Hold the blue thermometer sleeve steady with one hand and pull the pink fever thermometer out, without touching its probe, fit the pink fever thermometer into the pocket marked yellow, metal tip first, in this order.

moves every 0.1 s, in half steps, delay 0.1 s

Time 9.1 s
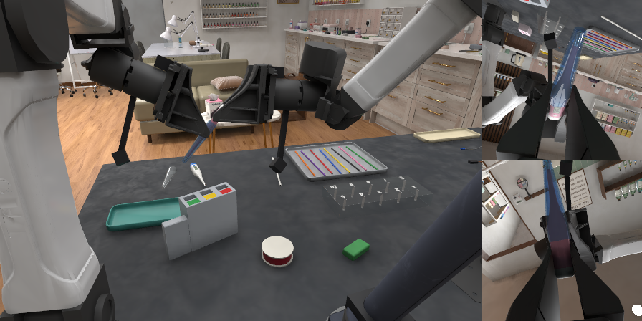C526 R486534378403483481521494402018 L485546379589543515475519595022

R505492503 L501502498
R511486506 L497504496
R517476507 L496508495
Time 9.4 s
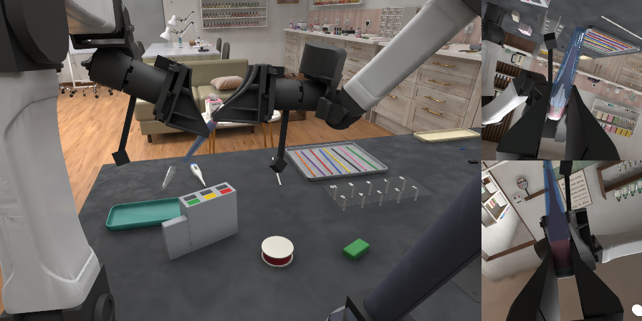C526 R487534379403483481521494402018 L485546379589542515475520595022

R523468512 L491514495
R530458516 L487520495
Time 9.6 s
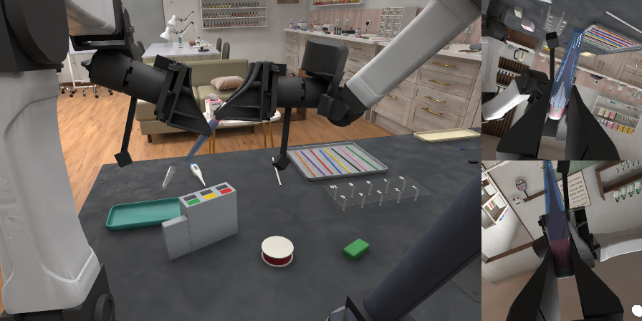C526 R488533379403484480521494403018 L486545379591539515476520595022

R535450519 L482522495
R538448518
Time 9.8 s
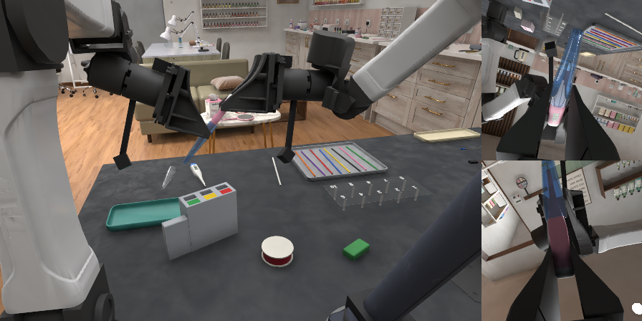C526 R491529381403483481521494402018 L485546379590540515475519595022

R541448518
R542448518
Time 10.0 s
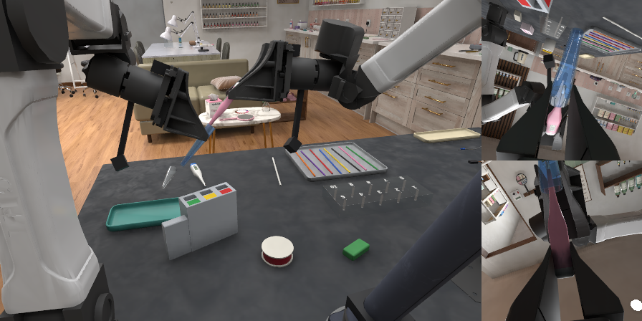C526 R495524382403483481520494402018 L484547378590541515475519595022

R539452517
R532462513
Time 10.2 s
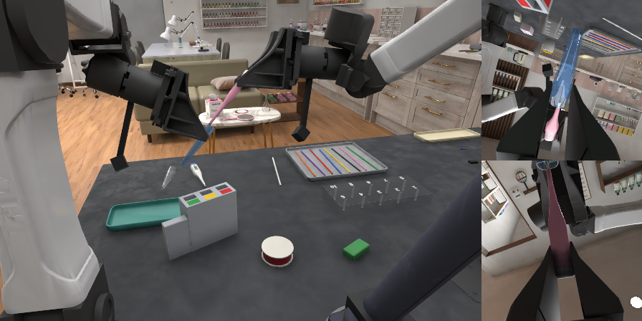C526 R499520384403483481520494402018 L484547378590541515475519595022

R525470509
R516482504
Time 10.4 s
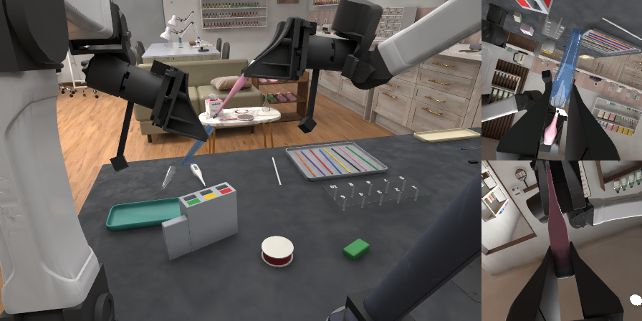C526 R501517385403483481520494402018 L484547378590541515475519595022

hold
hold
